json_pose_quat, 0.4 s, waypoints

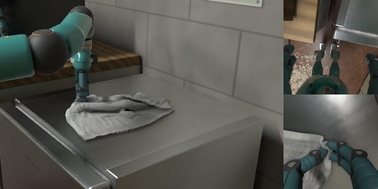R 616 -208 867, -1 -1 -100, 59 80 -1, 0, tips 0 -14 144, 12 1 147, -12 2 146. L 438 -27 1057, 0 0 -100, 0 -100 0, 126, tips 0 75 145, 12 -74 147, -12 -74 147. Camera -43 -1039 1256, 70 63 -34, 68 -74 3
{"right": {"position": [0.616, -0.208, 0.867], "rotation": [0.003, -0.313, -0.950, 0.007], "gripper": 0.000, "thumb": [0.000, -0.014, 0.144], "index": [0.012, 0.001, 0.147], "middle": [-0.012, 0.002, 0.146]}, "left": {"position": [0.438, -0.027, 1.057], "rotation": [0.000, 1.000, 0.000, 0.000], "gripper": 0.126, "thumb": [0.000, 0.075, 0.145], "index": [0.012, -0.074, 0.147], "middle": [-0.012, -0.074, 0.147]}}

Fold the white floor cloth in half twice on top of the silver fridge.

{"right": {"position": [0.611, -0.215, 0.895], "thumb": [0.000, 0.015, 0.128], "index": [0.012, -0.022, 0.131], "middle": [-0.012, -0.020, 0.132]}}
